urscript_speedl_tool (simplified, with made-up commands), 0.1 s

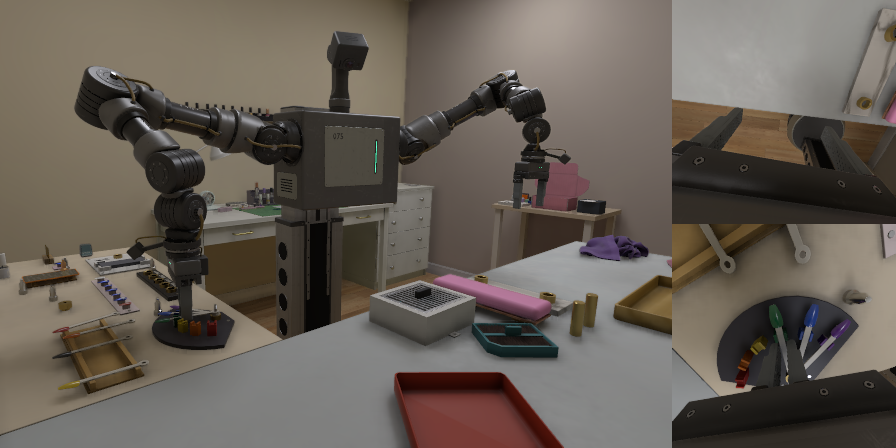R -297 333 800, 0 100 0, -48 0 88, 10. L 571 154 1230, 0 100 0, -82 0 -58, 110. Base. Camera 365, 0 18 98, 100 -2 0

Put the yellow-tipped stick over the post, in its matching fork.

right: speedl(in_tool([0.002, -0.001, -0.033, 0.00, 0.00, 0.00]), a=5)
right: rq_move(206)
left: speedl(in_tool([0.000, 0.000, 0.000, 0.00, 0.00, 0.00]), a=5)
left: rq_move(0)
set_base([0.000, 0.000, 0.00])
